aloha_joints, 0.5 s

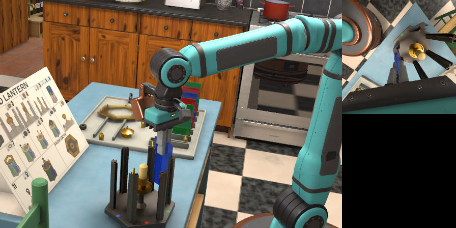R joints -10 -8 110 0 78 66, 563 91 177, 0 0 -100, 83 56 0, 4. Camera 789 1118 731, -21 -89 -39, -98 19 8
[-0.179, -0.138, 1.924, 0.001, 1.355, 1.157, 0.03]

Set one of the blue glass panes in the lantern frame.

[-0.179, -0.129, 1.981, 0.000, 1.286, 1.156, 0.00]
